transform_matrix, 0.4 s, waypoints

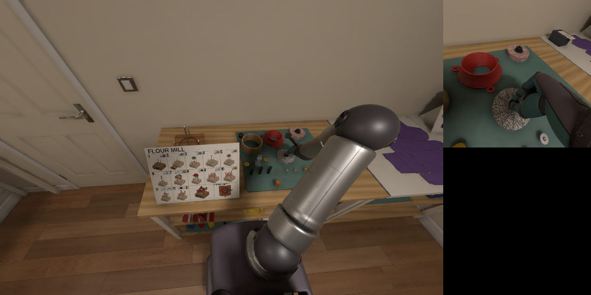R 539 -290 64, 30 23 -93, 62 -79 0, 0, tips 15 39 124, 16 57 126, 6 44 74, -10 40 66, -21 39 60. Base. Camera 19 146 758, 65 -5 -76, -8 -100 0
matrix: 0.730 0.616 0.296 0.539 0.571 -0.788 0.231 -0.290 0.375 0.000 -0.927 0.064; gripper: 0.000; thumb: 0.015 0.039 0.124; index: 0.016 0.057 0.126; middle: 0.006 0.044 0.074; ring: -0.010 0.040 0.066; little: -0.021 0.039 0.060
base: 0.000 0.000 0.000

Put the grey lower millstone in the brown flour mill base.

matrix: 0.730 0.616 0.295 0.539 0.571 -0.788 0.231 -0.290 0.375 0.000 -0.927 0.064; gripper: 0.021; thumb: 0.015 0.022 0.124; index: 0.015 0.071 0.125
